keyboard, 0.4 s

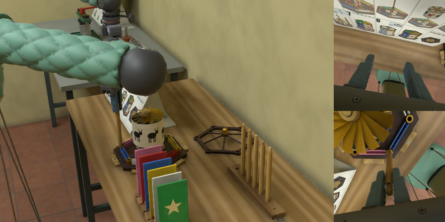R -204 737 1596, 0 100 0, -45 0 -89, 13. L -236 648 1925, 0 100 0, 33 0 -94, 50. Base. Camera 920, -2 43 90, 100 4 0

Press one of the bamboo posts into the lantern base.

R> d1 r7 z16
